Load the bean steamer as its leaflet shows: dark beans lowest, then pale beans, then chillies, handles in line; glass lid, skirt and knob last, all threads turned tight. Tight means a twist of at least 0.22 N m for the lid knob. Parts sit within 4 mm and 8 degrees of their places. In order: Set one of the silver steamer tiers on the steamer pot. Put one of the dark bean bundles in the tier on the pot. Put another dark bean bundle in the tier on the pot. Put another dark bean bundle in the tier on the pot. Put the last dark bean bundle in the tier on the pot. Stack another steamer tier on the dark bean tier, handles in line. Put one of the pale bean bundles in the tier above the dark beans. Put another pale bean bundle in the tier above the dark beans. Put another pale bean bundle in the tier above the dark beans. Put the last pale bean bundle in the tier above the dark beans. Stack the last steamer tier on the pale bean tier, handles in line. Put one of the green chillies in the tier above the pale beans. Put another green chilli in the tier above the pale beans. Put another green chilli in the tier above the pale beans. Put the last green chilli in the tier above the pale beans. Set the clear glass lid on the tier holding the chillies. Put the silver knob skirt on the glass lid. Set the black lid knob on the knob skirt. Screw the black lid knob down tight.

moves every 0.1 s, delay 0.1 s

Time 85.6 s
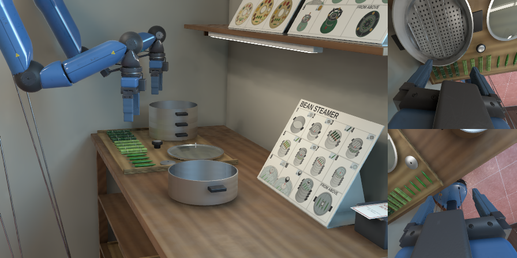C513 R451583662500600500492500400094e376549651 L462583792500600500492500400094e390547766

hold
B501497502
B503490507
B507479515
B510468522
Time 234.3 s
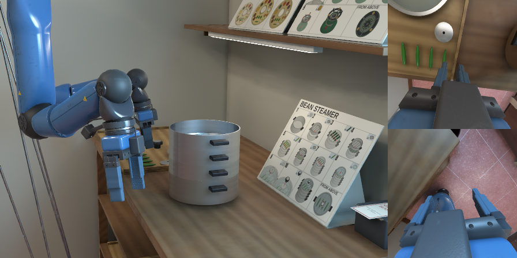C513 R466596521513598488469493405094e403567577 L461615689516599505532500405026e374567681

L494522512
L497514506
L499506502
hold
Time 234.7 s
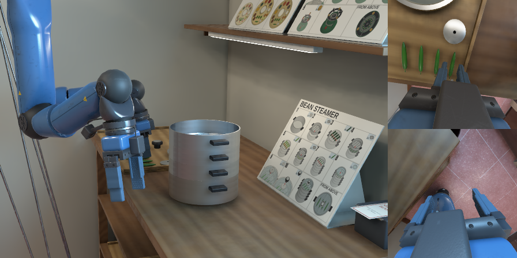C513 R466596521513598488469493405094e403567577 L459624694516598506533500406026e370567681

hold
hold
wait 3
L500508499500501500500
L500516498
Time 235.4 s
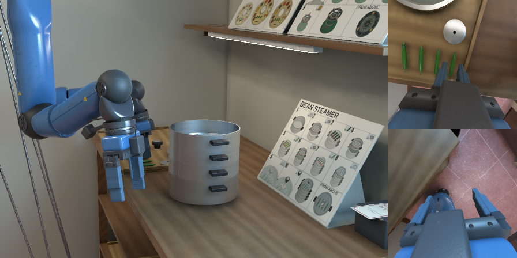C513 R466596521513598488469493405094e403567577 L459625694517598506533500405026e370567681

L499518499
L500515500
L500509500
hold
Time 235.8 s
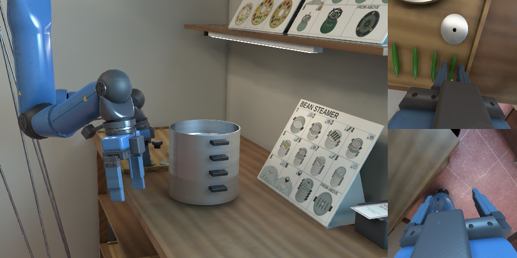C513 R466596521513598488469493405094e403567577 L459632694516598506532500405026e370567681

hold
hold
hold
L500500500500500500483
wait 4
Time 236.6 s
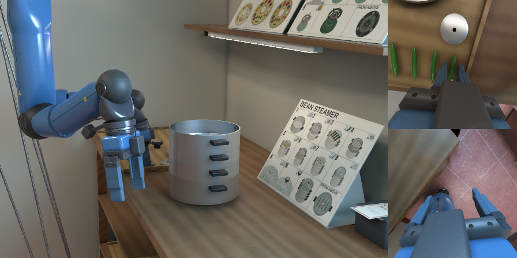C513 R466596521513598488469493405094e403567577 L459632694517598506532500405024e370567681

hold
L500494500
L500483499
L502475496
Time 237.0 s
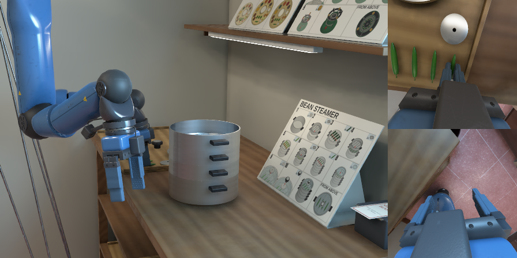C513 R466596521513598488469493405094e403567577 L459631694517598506532500405011e370567681

L505471492
L510468486
L514466481
L517464477
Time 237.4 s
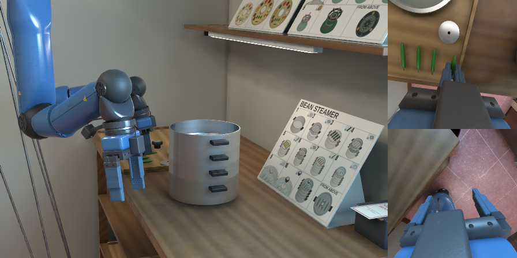C513 R466596521513598488468493405094e403567577 L462617689517598506532500405011e374567681

L519461473
L521460470
L522460469
L522462468499500499500
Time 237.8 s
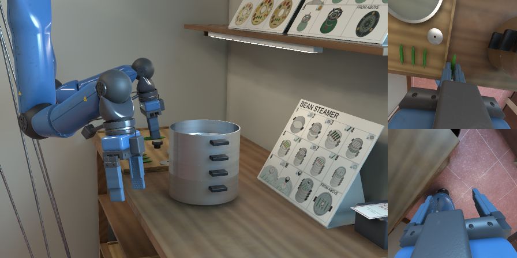C513 R466596521513598488468493405094e403567577 L470602679517598506532500405011e383566680

L524463467499500498500
L525466465499500497500
L526469463499500497500
L527474461
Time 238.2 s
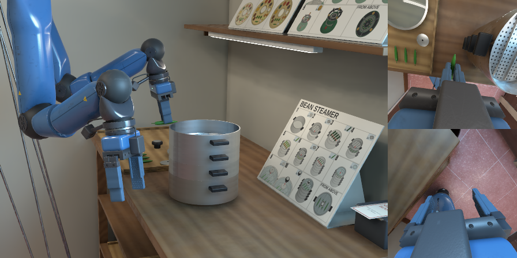C513 R466596521513598488468493405094e403567577 L482584662520598505532498405011e401560673

L529478459
L530483458
L530489457500500502500
L530494456500500503500
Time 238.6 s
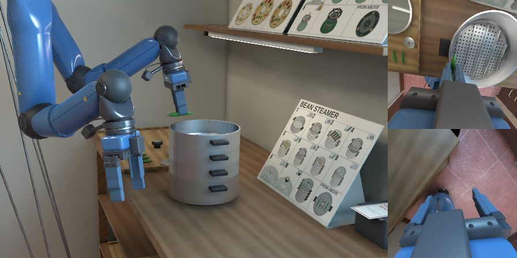C513 R466596521513598488468493405094e403567577 L493576646521598505533498405011e413553666

L530497455500500502500
L529501457500500501500
L528504460
L523507468500500500500
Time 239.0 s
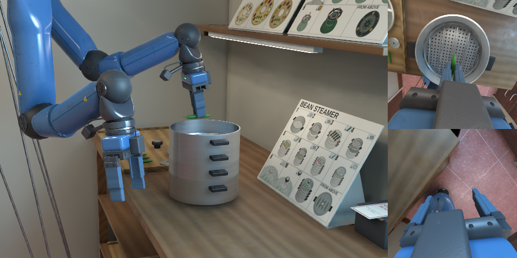C513 R466596521513598488468493405094e403567577 L507574627516598506533500406011e427539654

L515511479
L508511489
hold
hold
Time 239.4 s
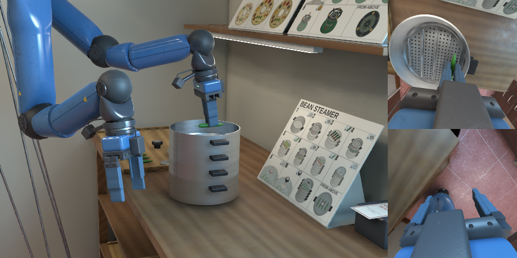C513 R466596521513598488469493405094e403567577 L514578616516598507533501406011e433529648

hold
hold
hold
hold
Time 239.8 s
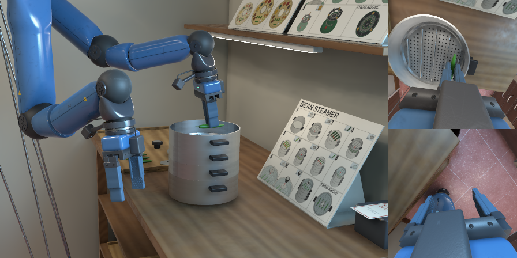C513 R466596521513598488469493405094e403567577 L514578617516598506533500406011e433529648

hold
hold
L500509500
L500519500
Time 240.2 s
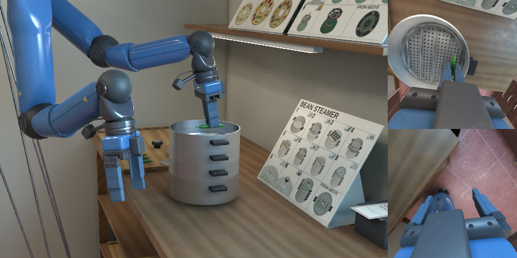C513 R466596521513598488469493405094e403567577 L514579617517598506533500406011e433529648

L499524500
L500523500
L500521500
L500517500
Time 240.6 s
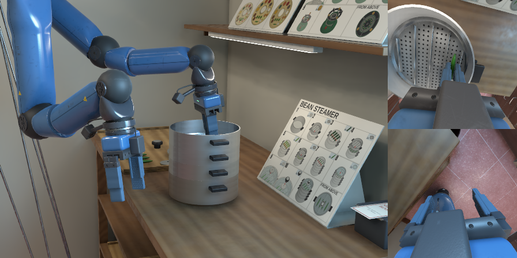C513 R466596521513598488469493405094e403567577 L514589617516598506533501406011e433530648

L500510500
hold
hold
hold
hold
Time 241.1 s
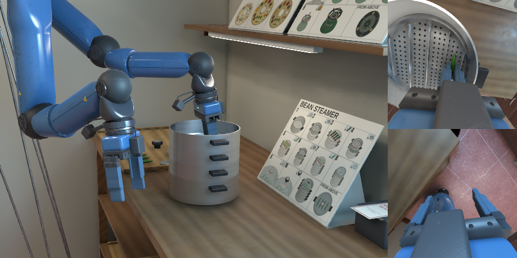C513 R466596521513598488469493405094e403567577 L514593617516598506533500406011e433530648

L500500500500500500504
hold
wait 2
L499494500
L499484500
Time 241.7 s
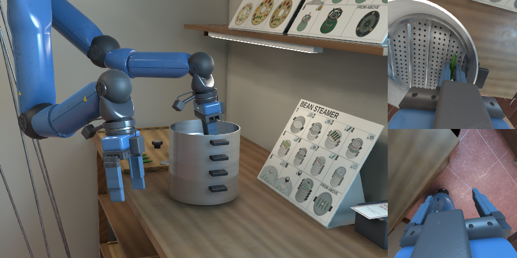C513 R466596521513598488469493405094e403567577 L514593617516598506533500406015e433529648

L500475500
L500469500
L497470505
L491475514
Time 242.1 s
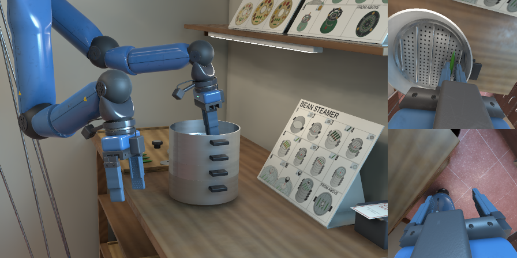C513 R466596521513598488468493405094e403567577 L514581617517598506533500406015e432531649

L484483524500500500500
L478490534
L474496541500500500500
L472500543
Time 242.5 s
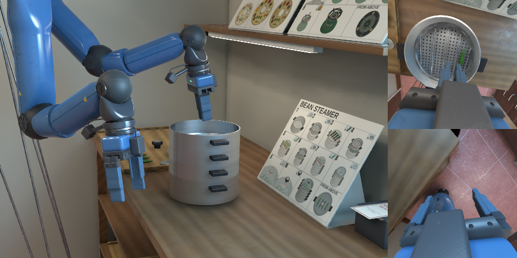C513 R466596521513598488469493405094e403567577 L506575628517598506533500406015e425542657

L471504544500500500500
L471508544500500499500
L472513543
L473516542
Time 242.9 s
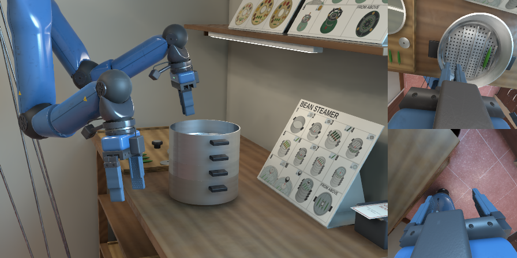C513 R466596521513598488469493405094e403567577 L495576645519598505533499405015e415552665

L473520541
L473523540
L474524539501500502500
L475526538
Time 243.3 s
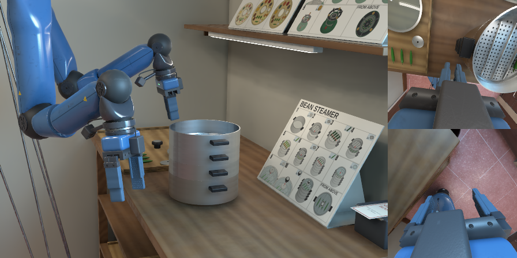C513 R466596521513598488469493405094e403567577 L482586665518598505533499405015e398562676

L476528537
L476530536
L476530535
L477530535
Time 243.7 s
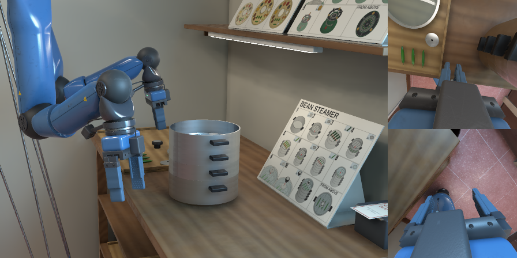C513 R466596521513598488469493405094e403567577 L472597679517598506532500405015e387565680

L478531534
L477532534
L479531532
L482529527
